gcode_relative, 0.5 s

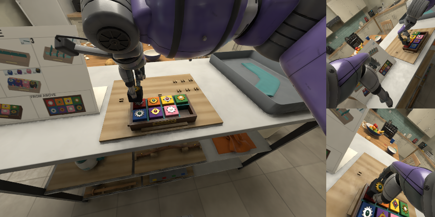R 512 28 117, 1 0 -100, 100 -9 1, 40, tips 16 17 124, 23 72 126, 6 72 126, -10 41 58. L 363 363 274, 0 -1 -100, -91 42 0, 96, tips 15 12 123, 21 -106 124, 4 -106 125, -13 -107 122. Base. Head -10 46. Camera 206 -14 331, 68 -12 -72, -17 -99 0

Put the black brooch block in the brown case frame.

T1 G91 G1 X-36.3 Y-107.8 Z0.6 A0.3 B0.1 C3.8 S25.2
T1 M100 (ring) 0.0 1.7 -1.7
